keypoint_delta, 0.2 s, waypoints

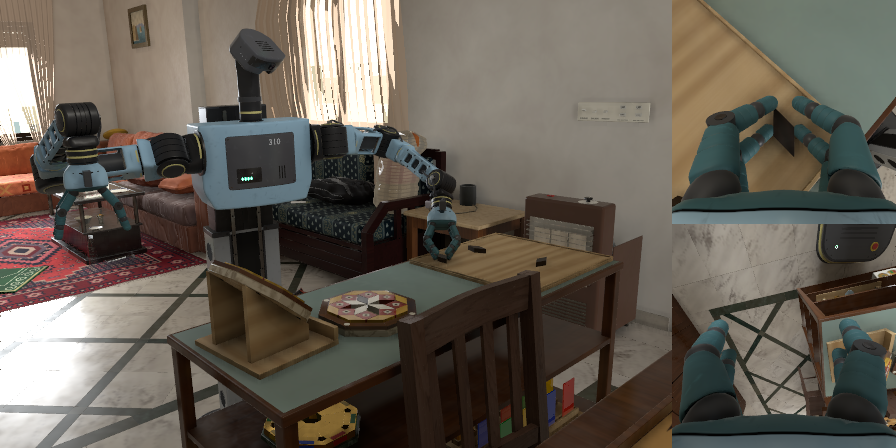R -516 280 1199, 0 100 0, 89 0 46, 112, tips 19 -66 131, 19 66 131, -19 66 131, -19 -66 131. L 280 485 1600, -9 80 -60, -99 0 14, 14, tips 19 16 130, 19 -14 130, -19 -19 131, -19 19 131. Base. Camera 1342, -1 24 97, 100 4 0

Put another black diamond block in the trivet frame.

Rt500500500i500500500m500500500r500500500 L500484501494501500506501498t500502501i500496501m500501500r500500501 B500500500
